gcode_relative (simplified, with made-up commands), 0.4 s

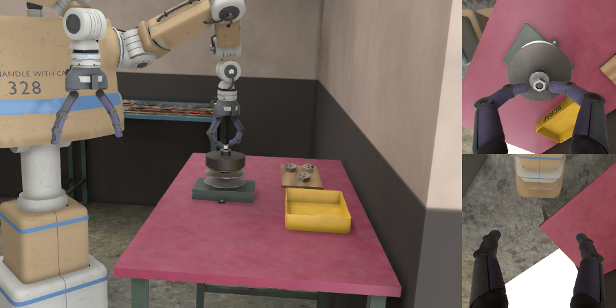R 284 7 280, 0 0 -100, 0 100 0, 126, tips 0 -74 146, 0 74 147. L 130 534 159, 0 0 -100, 8 100 0, 29, tips 0 23 130, 0 -23 131. Base. Camera 1329 -482 513, -73 64 -23, 65 76 3

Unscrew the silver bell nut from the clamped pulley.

T2 G91 G1 X-1.0 Y0.4 Z-1.4 A0.0 B-0.2 C-46.5 S29.2
